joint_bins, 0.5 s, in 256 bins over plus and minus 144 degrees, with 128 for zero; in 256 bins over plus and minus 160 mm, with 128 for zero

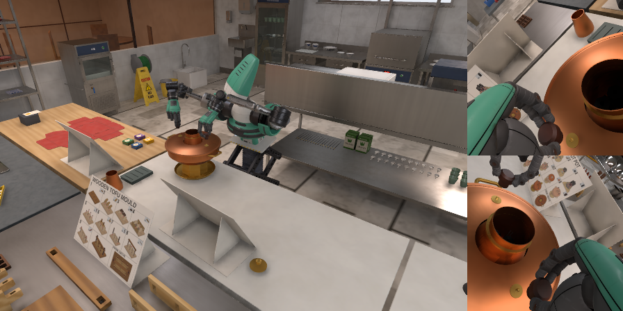R joints 140 65 -98 108 115 -72 -2, 484 -186 278, 1 0 -100, 67 74 0, 24, tips 15 26 124, 23 64 125, 6 66 126, -10 43 56, -22 42 51. L joints 134 38 -88 112 88 -84 64, 480 37 273, 0 0 -100, -98 19 0, 24, tips 15 -26 124, 24 -64 125, 6 -66 125, -10 -43 56, -22 -42 50. Torso joints 174. Base. Camera 1579 1115 981, -68 -55 -48, -62 78 0

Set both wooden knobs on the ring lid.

128 128 128 130 127 129 129 25 128 128 128 128 128 128 128 128 128 128 128 128 128 128 128 127 128 127 129 127 129 128 23 128 127 128 128 128 128 128 128 128 128 128 128 128 128 128 127 128 128 128
